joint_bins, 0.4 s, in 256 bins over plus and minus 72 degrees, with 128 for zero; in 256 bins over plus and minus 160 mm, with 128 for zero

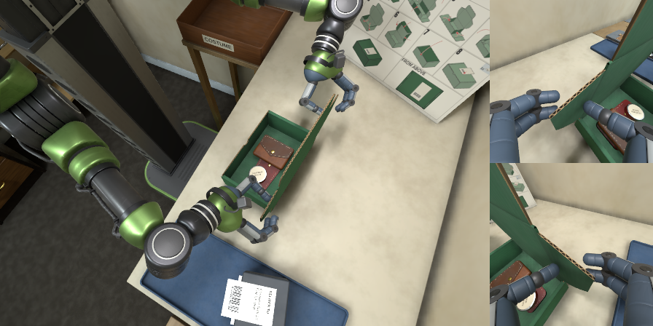R joints 15 5 82 64 -93 19, 593 -165 168, 68 47 -56, 57 -82 0, 31, tips 0 -24 129, 12 23 131, -12 23 130. L joints 10 14 71 63 -97 14, 617 116 167, 58 -59 -56, -71 -70 0, 30, tips 0 24 129, 12 -23 130, -12 -23 130. Torso joints 818. Base. Camera 628 -262 706, -25 28 -93, 87 48 -9

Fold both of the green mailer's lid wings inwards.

128 123 134 129 136 133 50 128 129 129 128 127 128 128 127 128 128 122 136 129 135 134 51 128 127 128 128 130 128 128 130 128 128 128 128 128
